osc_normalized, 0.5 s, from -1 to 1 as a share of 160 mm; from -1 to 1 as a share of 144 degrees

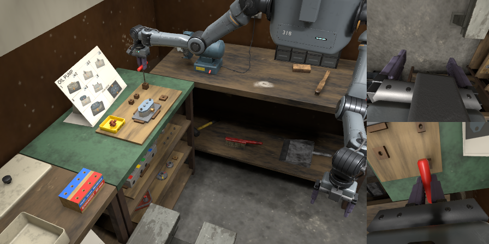R 112 -860 169, 0 -1 -100, 14 -99 1, 18. L 579 276 162, 0 0 -100, 0 -100 0, 94. Base. Camera 1337 219 1044, -65 -43 -63, -52 85 -5

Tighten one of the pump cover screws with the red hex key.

[0.296, 0.287, 0.174, 0.001, -0.001, 0.115, 0.99, 0.000, 0.000, 0.000, 0.000, 0.000, 0.000, -1.00, 0.000, 0.000, 0.000]
